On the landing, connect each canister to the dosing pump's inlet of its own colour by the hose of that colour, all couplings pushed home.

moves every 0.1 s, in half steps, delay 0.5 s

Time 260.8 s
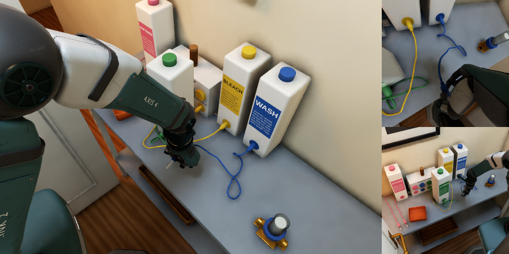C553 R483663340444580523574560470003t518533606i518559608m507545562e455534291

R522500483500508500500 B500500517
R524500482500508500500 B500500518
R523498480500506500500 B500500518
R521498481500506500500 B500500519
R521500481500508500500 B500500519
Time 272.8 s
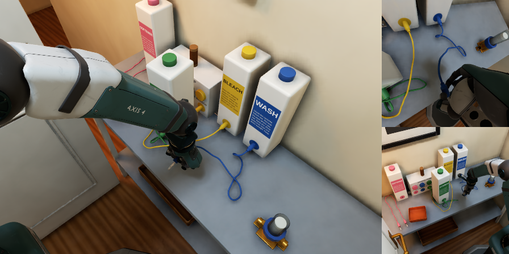C553 R484663339445580524573560468004t518533606i519558607m507545562e444540293

R511498491 B500500509
R510500493502504499500 B500500508
R512500492 B500500507
R511500491500504500500 B500500506
R511500491 B500500506
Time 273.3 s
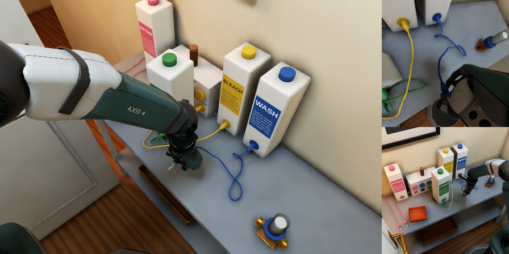C553 R485663339445580524573560468004t518533606i519558607m507545562e444541292

R509500492500502500500 B500500506
R507500493500502500500 B500500506
R506500494500502500500 B500500505
R507500496500502500500 B500500505
R507500496500502500500 B500500504
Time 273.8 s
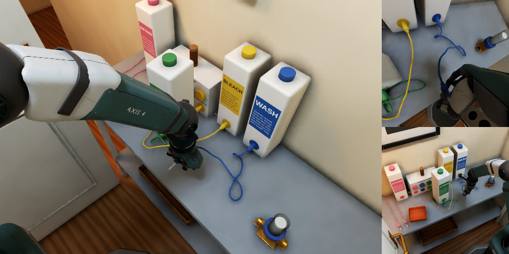C553 R485663338445580524573560468004t518533606i519558607m507545562e444541292

R506500494500502500500 B500500504
R506498494500502500500t501505497i501492496 B500500503
R505498497 B500500503
R503500498 B500500502
R502500496500502500500 B500500502
